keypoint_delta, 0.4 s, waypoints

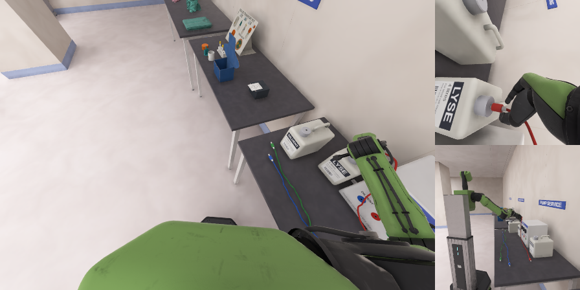R 631 539 303, 72 67 -19, 28 -3 96, 13, tips 15 27 124, 15 66 126, 6 44 72, -10 40 66. Base. Head 4 58. Camera 783, 0 85 53, 100 0 0

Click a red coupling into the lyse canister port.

R500500499502500507499501493t499505500i500495500m500500501r500500500 B500500500
